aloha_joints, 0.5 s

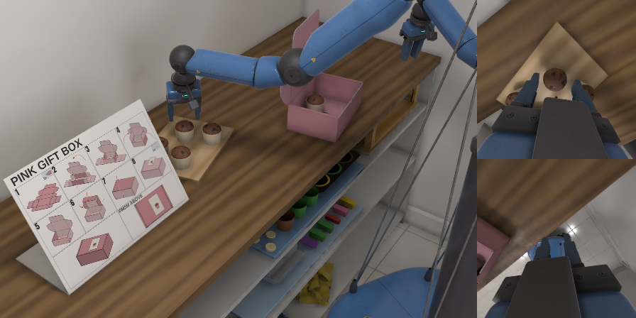R joints -1 6 108 0 -105 3, 495 -207 144, 16 0 -99, -4 -100 0, 30. L joints 43 35 55 14 -82 -59, 549 576 97, 27 -7 -96, -27 -96 0, 67. Torso joints 798. Base. Camera -952 1143 1105, 72 -36 -59, -44 -90 0
[0.744, 0.618, 0.952, 0.240, -1.423, -1.035, 0.71, -0.025, 0.109, 1.890, -0.007, -1.840, 0.059, 0.32, 0.798, 0.000, 0.000, 0.000]

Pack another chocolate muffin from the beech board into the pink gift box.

[0.745, 0.667, 0.720, 0.252, -1.247, -1.081, 0.64, -0.024, 0.109, 1.890, -0.006, -1.840, 0.058, 0.32, 0.798, 0.000, 0.000, 0.000]
